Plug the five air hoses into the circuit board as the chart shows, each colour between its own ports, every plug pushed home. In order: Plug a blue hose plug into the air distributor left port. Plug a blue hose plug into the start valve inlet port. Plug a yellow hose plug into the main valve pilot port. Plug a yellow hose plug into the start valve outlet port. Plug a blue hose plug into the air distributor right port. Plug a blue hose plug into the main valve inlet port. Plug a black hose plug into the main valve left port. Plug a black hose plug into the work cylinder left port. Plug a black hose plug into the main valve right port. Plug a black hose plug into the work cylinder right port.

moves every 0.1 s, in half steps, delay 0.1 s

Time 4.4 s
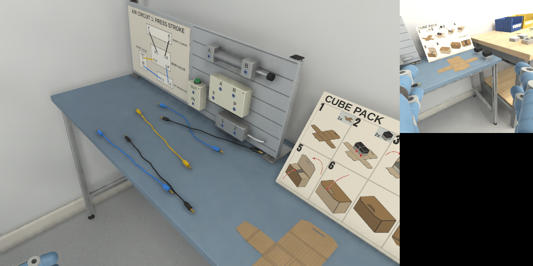C535 R451606296594514530528514405126t518426647i518574647m482574647r482426647e411505265

hold
B503500500
B512500500
B524500500
B536500500
B546500500
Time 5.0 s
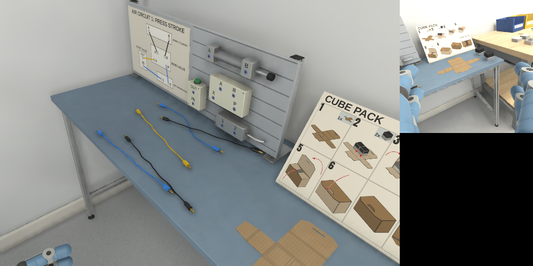C535 R456606301594514530528514405126t518426647i518574647m482574647r482426647e415505268

B554500501
B560500501
B564500500
B565500500
B563500501
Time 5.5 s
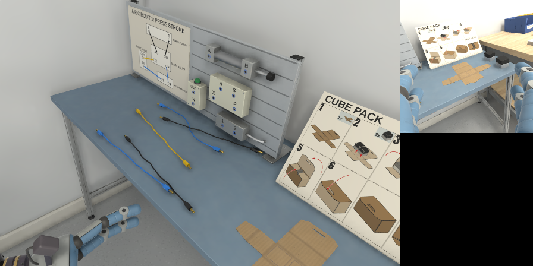C535 R480606322594514530528514405126t518426647i518574647m482574647r482426647e438505288

B559500501
B553500500
B546500500
B536500500
B525500500
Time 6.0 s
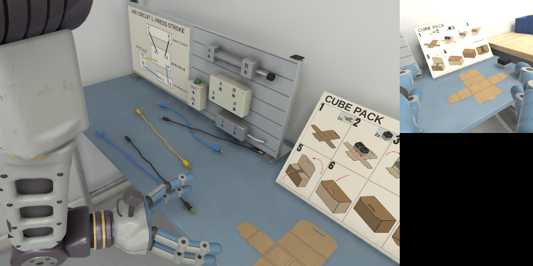C535 R502606342594514530528514405126t518426647i518574647m482574647r482426647e461505309

B513500500
hold
hold
hold
hold
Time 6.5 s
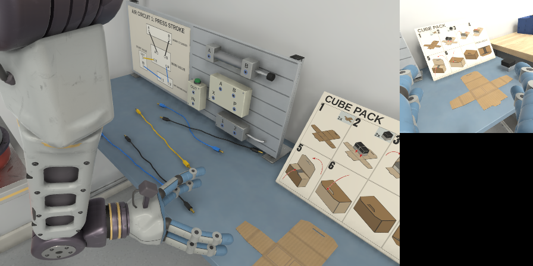C535 R505606345594514530528514405126t518426647i518574647m482574647r482426647e466505314

hold
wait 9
R504496526502490501500t500503500i500497500m500497500r500503500
R508492555506478502500t500507500i500493500m500493500r500507500
R509488578507470504500t500510500i500490500m500490500r500510500
R505486592506464506500t500511500i500490500m500490500r500510500
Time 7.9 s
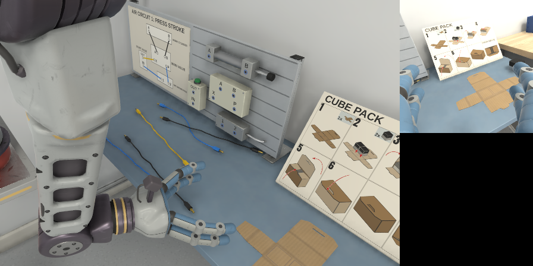C535 R506605351592514538536516408125t518429647i518570647m482570647r482430647e467503317

R500486602506458508500t500509500i500490500m500490500r500510500
R494486605506456508500t500507500i500490500m500490500r500510500
R486488607503454509500t500505500i500489500m500489500r500511500
R480488605501454509500t500505500i500489500m500489500r500511500
R472488602499452510500t500506500i500489499m500489499r500511499
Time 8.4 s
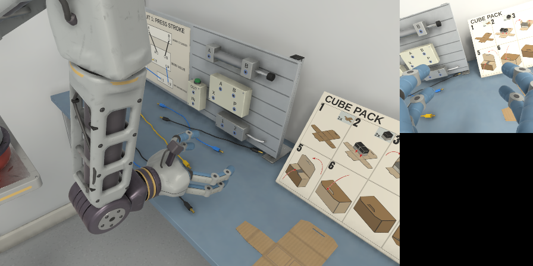C535 R505601380569517570566525429095t518443647i518554647m482554647r482446647e471496333

R466492603495450511500t500507499i500489494m500489494r500511494
R459494598491450510500t500508500i500489490m500489490r500511490
R451494596488450511500t500508498i500489487m500489487r500511487
R447496590486448510500t500509495i500490489m500490489r500510489
R444498585483448507500t500509491i500490493m500490493r500510493
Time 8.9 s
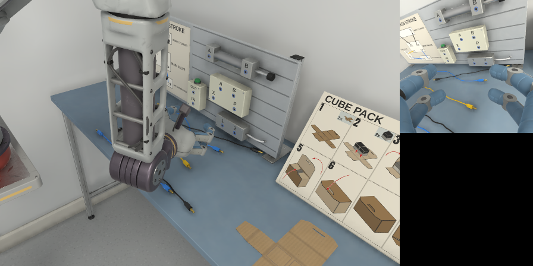C535 R494599408529526592588530463066t518454646i518536638m482536638r482464638e470488352

R443500576477448506500t500509488i500497497m500497497r500503497
R443502570474448502500t500509489i500498499m500498499r500502499
R447504561473450500500t500509493i500497500m500497500r500503500
R449504555472452495500t500508497
R457502551469454490500t500500503i500495498m500495498r500505498
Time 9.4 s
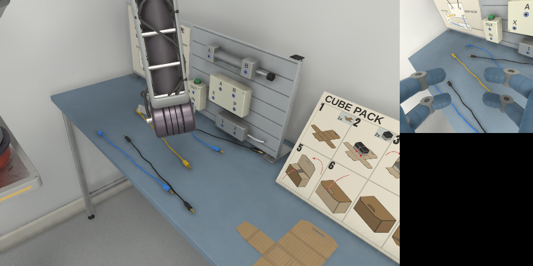C535 R477600429483546587595530503043t518469632i518528631m482528631r482472631e464479372

R464502548468456488500t500506499i500483492m500483492r500517492
R473500546469458484500t500496499i500499500m500499500r500501500
R481498548471458478500t500500498i500503502m500503502r500497502
R490492553471460472500t500502499i500506503m500506503r500494503
R497486558472462468500t500504499i500504501m500504501r500496501
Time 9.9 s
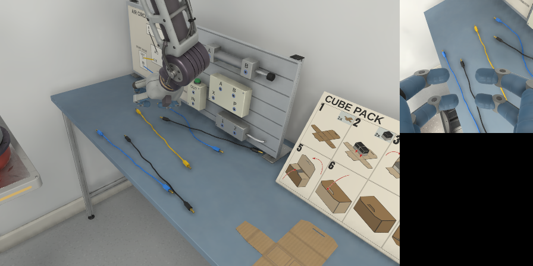C535 R467602441460571557591523535033t518471631i518521629m482521629r482479629e452471391

R502478568477462466500t500503500
R507472580480464462500
R509464591485466460500
R508458601489468461500
R505456604492470464500
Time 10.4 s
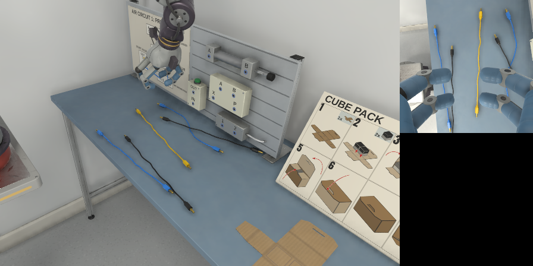C535 R469596460473592527578505562033t518475631i518524630m482524630r482476630e436466405

R499456604496474467500
R494460605498476472500
R491464602496478478500
R490480591490482484500
R491494577487486490500
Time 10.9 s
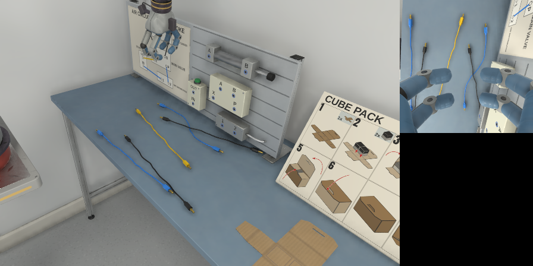C535 R470585488495598517559489580033t518475631i518524630m482524630r482476630e426466417

R497514551482490498500
R501522525482496505500
R503518509488500505500
hold
R500500500
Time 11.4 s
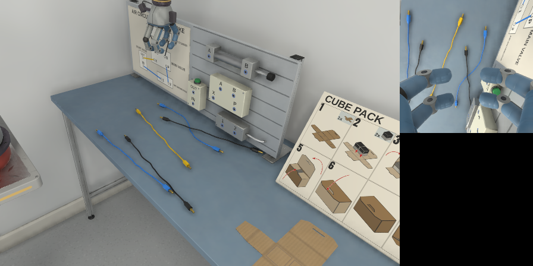C535 R469588500495600502552500585033t518475631i518524630m482524630r482476630e427476430

hold
R500502500
R502506501
R503516503e505508504
R503526503e508516507
R503536503e510520507
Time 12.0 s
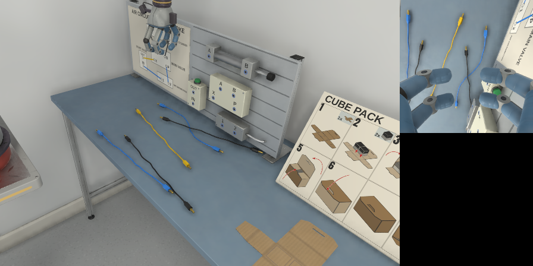C535 R469589500495600503552500585033t518475631i518524630m482524630r482476630e427477430

R501544503e510524509
R499544502e510526509
R500548500e510528509
R500544500e508526507
R500538500e507524504
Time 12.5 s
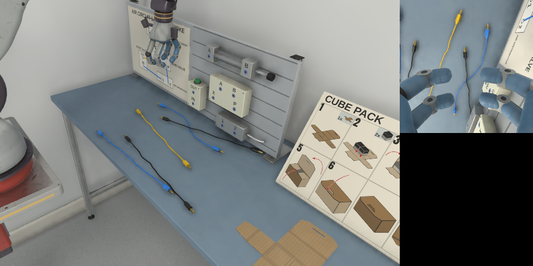C535 R470601501495600502552500585033t518475631i518524630m482524630r482476630e431484433

R498538499e507526504
R500540500e507528504
R500542500e507530504
R499542497e507530504
R498540499e505530504
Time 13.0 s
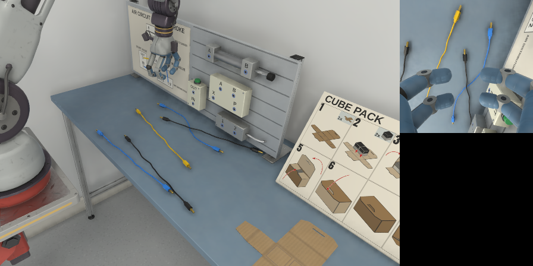C535 R470612501496600503552500585033t518475631i518524630m482524630r482476630e433492435

R500540500e505530504
R500540500e505530504
R499538497e506530502
R498538499e504532501
R498542499e504534501
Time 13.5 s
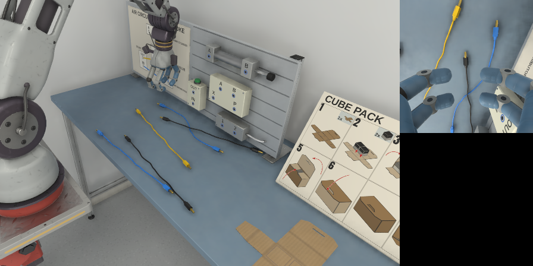C535 R470623500496600502552500585033t518475631i518524630m482524630r482476630e434500436

R499544497e505536504
R498544499e505534504
R498540499e503534503
R498536499e502532501
R499532497e501530498
